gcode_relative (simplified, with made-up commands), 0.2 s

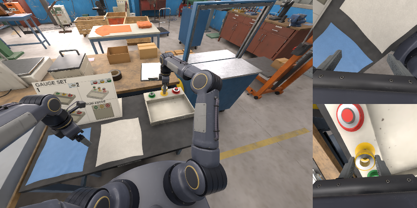R 627 -221 904, 0 0 -100, -97 26 0, 47. L 331 275 954, 0 0 -100, -76 -65 0, 110. Base. Camera 48 -18 1426, 63 -15 -76, -23 -97 0

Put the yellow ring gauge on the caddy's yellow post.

T1 G91 G1 X0.1 Y0.3 Z-13.6 A0.0 B0.0 C0.0 S37.3
